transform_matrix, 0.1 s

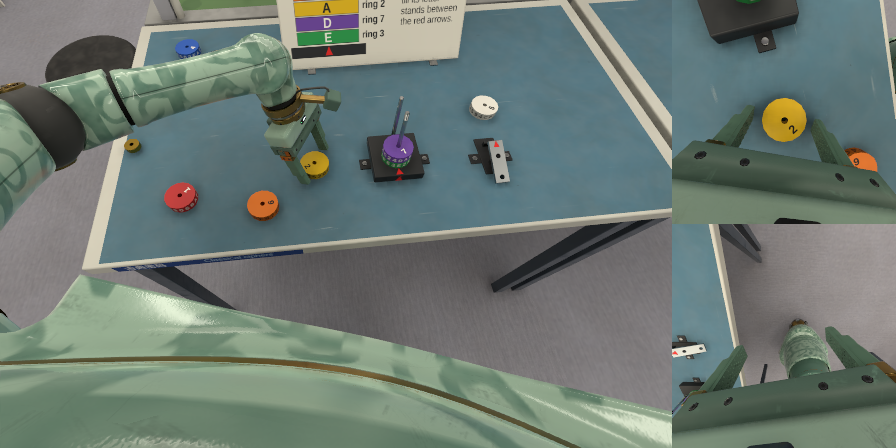R 340 -423 187, 0 0 -100, -84 -54 0, 110. L 495 142 20, -6 -31 -95, -98 17 0, 80. Base. Head 12 64. Camera 123 13 543, 42 9 -90, 22 -98 0
right matrix: 0.540 -0.842 -0.001 0.340 -0.842 -0.540 -0.003 -0.423 0.002 0.002 -1.000 0.187; gripper: 0.110
left matrix: -0.164 -0.985 -0.059 0.495 -0.934 0.174 -0.312 0.142 0.317 0.004 -0.948 0.020; gripper: 0.080
base: 0.000 0.000 0.000
head: 0.217 1.121

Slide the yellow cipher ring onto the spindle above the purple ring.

right matrix: 0.540 -0.842 -0.001 0.340 -0.842 -0.540 -0.003 -0.423 0.002 0.002 -1.000 0.186
left matrix: -0.164 -0.985 -0.058 0.494 -0.934 0.174 -0.311 0.142 0.317 0.003 -0.949 0.018
